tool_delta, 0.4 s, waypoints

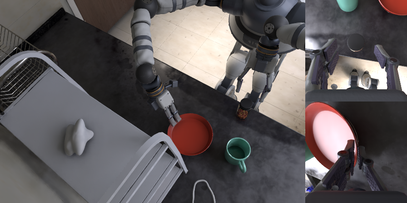R -46 892 397, 33 88 -35, -59 48 64, 6. L 231 805 446, -22 87 -44, -89 1 46, 72. Camera 1709, -13 87 47, 99 14 0

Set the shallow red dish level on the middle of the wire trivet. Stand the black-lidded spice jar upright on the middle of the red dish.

R500505508500500500518 L500500500499500499500
